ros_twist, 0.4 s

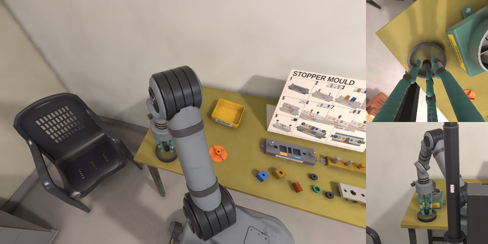R 349 374 883, 0 0 -100, 97 22 0, 37. Base. Camera 11 190 1585, 58 18 -80, 29 -96 0

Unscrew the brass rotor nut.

twist: {linear: {x: 0.001, y: 0.000, z: 0.035}, angular: {x: 0.00, y: 0.00, z: -0.14}}
gripper: {position: 0.037}
cmd_vel: {linear: {x: 0.000, y: 0.000}, angular: {z: 0.000}}
